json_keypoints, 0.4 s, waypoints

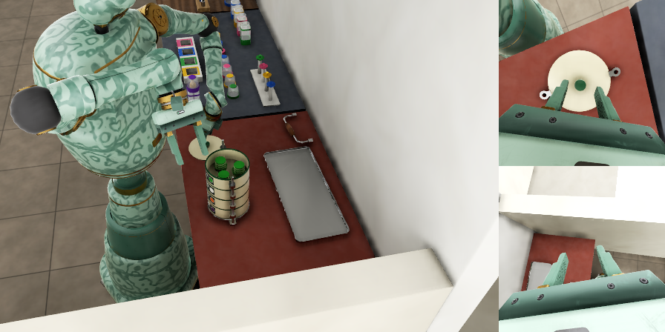R 405 -273 1353, 43 -37 -82, -65 -76 0, 54. L 175 321 846, -24 2 -97, 8 100 0, 50. Base. Camera 777 -999 2134, -21 67 -71, 95 32 2
{"right": {"points": [352.9, -228.5, 1452.1, 428.9, -244.3, 1353.4, 380.7, -300.8, 1353.2]}, "left": {"points": [204.0, 317.6, 962.5, 177.5, 355.3, 846.3, 171.9, 285.8, 846.0]}, "base": [0.0, 0.0, 0.000]}

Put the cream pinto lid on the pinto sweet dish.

{"right": {"points": [353.1, -228.7, 1452.1, 429.1, -244.4, 1353.3, 380.9, -300.9, 1353.1]}, "left": {"points": [205.7, 315.6, 923.2, 178.9, 353.0, 807.0, 173.9, 283.5, 806.7]}}
